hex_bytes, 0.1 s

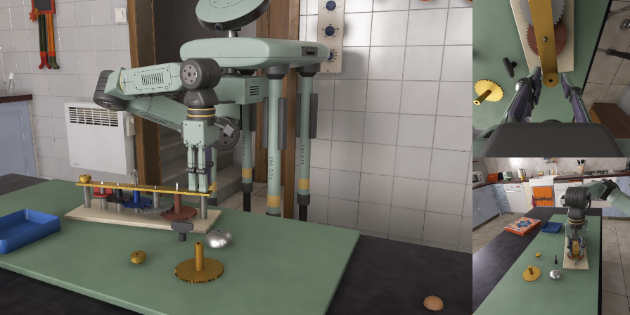R -78 276 908, 0 100 0, 38 0 93, 37. Base. Camera 395, 0 24 97, 100 0 0

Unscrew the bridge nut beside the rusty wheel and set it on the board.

7FB8017FE7FF7FE9ADCCC800800800
